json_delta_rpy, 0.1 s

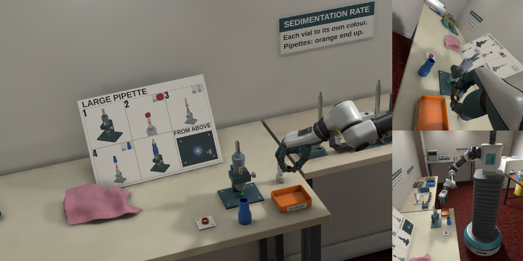R 380 -408 925, 25 -2 -97, 96 -10 25, 10, tips 15 36 123, 25 61 125, 6 60 124, -10 43 56, -22 42 51. Base. Camera 384 1065 1910, 15 -86 -50, -99 -12 -10

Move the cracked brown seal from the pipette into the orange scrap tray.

{"arm": {"position": {"x": -1.2, "y": 0.6, "z": -6.7}, "rotation": {"roll": 0.1, "pitch": -0.3, "yaw": 0.0}, "grip": 0.00}}
